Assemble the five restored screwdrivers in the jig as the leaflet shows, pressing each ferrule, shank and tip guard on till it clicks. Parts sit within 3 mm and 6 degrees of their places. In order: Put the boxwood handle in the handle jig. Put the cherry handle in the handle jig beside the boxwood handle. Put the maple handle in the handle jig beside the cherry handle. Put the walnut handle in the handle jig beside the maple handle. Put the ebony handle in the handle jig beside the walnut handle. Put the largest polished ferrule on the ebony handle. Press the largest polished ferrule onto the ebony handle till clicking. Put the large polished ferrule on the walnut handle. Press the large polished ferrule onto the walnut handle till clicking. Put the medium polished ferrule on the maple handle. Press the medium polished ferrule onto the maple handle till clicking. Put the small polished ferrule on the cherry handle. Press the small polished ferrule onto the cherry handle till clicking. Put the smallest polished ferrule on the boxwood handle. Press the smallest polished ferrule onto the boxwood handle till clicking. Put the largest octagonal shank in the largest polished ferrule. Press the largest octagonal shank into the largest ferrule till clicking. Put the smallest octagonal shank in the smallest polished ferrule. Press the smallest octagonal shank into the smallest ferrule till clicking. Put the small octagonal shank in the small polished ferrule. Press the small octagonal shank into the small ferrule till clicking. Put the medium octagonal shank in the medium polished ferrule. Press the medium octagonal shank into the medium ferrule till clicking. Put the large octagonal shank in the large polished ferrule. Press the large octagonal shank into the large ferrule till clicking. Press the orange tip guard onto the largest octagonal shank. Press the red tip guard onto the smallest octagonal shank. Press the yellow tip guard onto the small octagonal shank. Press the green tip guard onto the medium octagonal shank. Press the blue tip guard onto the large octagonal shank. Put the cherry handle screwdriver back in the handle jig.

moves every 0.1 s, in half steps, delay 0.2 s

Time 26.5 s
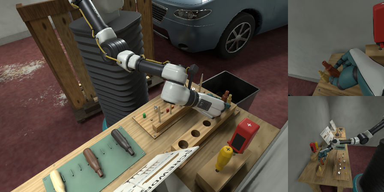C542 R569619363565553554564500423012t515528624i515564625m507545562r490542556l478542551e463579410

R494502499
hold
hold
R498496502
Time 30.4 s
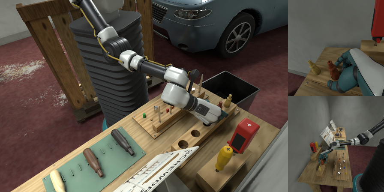C542 R566628361558566548564500423030t515515625i515578626m506544573r490540565l479539559e465579411

R453472482495514509500
R428482471492520513500
R412484463490526515500
R404488462490528515500
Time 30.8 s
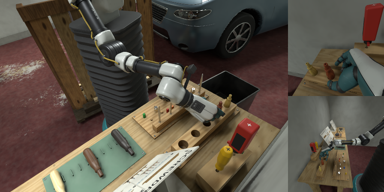C542 R559623358558569542558501419030t515515625i515578626m506543574r490540566l479539560e460583413

R402490462490530517500
R402494462490530519500
R403494464492530519500
R403496466494530517500
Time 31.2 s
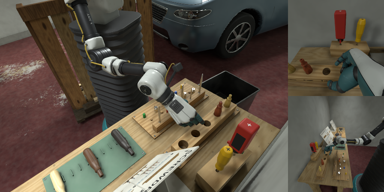C542 R539622349556579525540500408030t515515625i515578626m506543574r490540566l479539560e444589414

R403498466494530519500
R401500467496530519500
R403500466496530519500
R401502465498530518500
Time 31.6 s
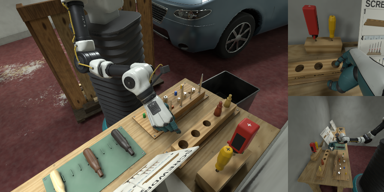C542 R518622341549587510519500402030t515515625i515578626m506543574r490540566l479539560e430591413

R403504464500530518500
R404504462500530518500
R406504462500530518500
R406504460502530518500
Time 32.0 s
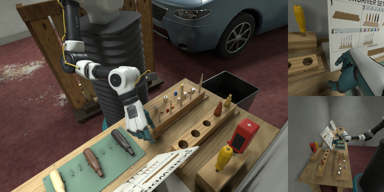C542 R496623333538592499497501400030t515515625i515578626m506543574r490540566l479539560e417588409

R406506458502530518500
R406506458502530518500
R406508458504532518500
R406508458506530515500
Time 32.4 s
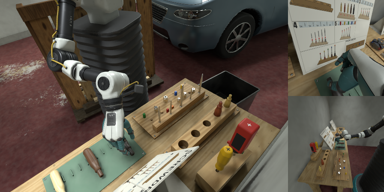C542 R476625324526596494475500403030t515515625i515578626m506543574r490540566l479539560e407582404

R408506460506530515500
R406506460506530515500
R406506460508530515500
R404506458508530515500
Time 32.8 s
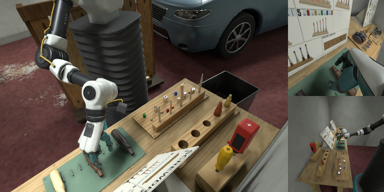C542 R455627314514599493454501411030t515515625i515578626m506543574r490540566l479539560e402575398

R408506458508528515500
R406508458510530513500
R408506458510530513500
R416506463510526511500
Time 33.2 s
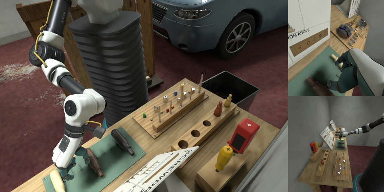C542 R434629305503600498436500423030t515515625i515578626m506543574r490540566l479539560e401570393

R434504472507520509500
R457502483505512505500
hold
R498496502
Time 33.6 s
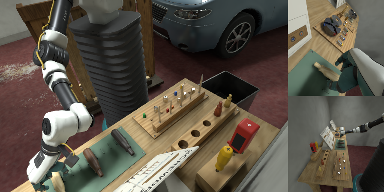C542 R418631298497600505424501435030t515515625i515578626m506543574r490540566l479539560e408568388

hold
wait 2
R501496504
R501504504t500506500i500494500
R501520504500500502500
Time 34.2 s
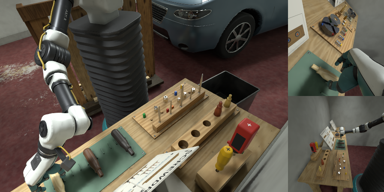C542 R417631297496600506423501436030t515515625i515578626m506543574r490540566l479539560e410568387

R502534502t500506500i500494500
R504538499t500505500i500494500
R502532502498498500500t500505500i500494500
R503522504t500505500i500494500
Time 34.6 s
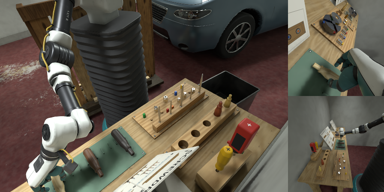C542 R417636297495600506423500436021t515521625i515572626m506543574r490540566l479539560e415570388

R501510504t500506500i500494500
Rt500502499i500497499
Rt500506498i500494498m500500499l500500499
Rt501511497i501490497m500500497r500500497l501500497
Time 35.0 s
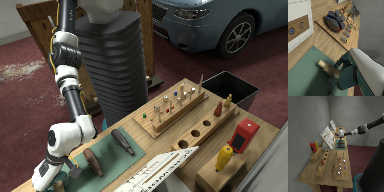C542 R417642297495600505424500435014t515525625i515567626m506543574r490540566l479539560e421571388

Ri502490497
Ri502490497m500500497r500500497l501500497
R501482506m500500497r500500497l500500498
R505462505498498500500m500500497l500500498
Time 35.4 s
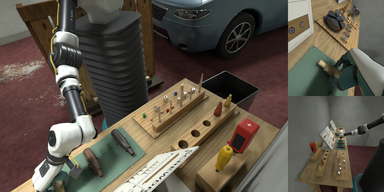C542 R417642297495600505424500435013t515526624i515565625m506543571r490540563l479539557e421571388

R520450512496494497500m500500497r500500497l500500498
R541450521493486491500
R557456531490480489500m500500497r500501497l500501498
R571462535488476485500
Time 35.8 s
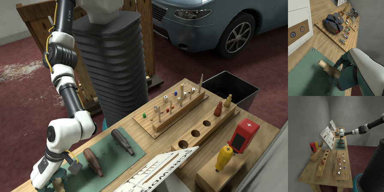C542 R419637298496600503425499434013t515526624i516565625m506543568r490540560l479539555e414571389

R584466539486472484500
R588472541487470481500t501511498m500501498r499501499l500501498
R588474541487470479500
R588478541489470477500
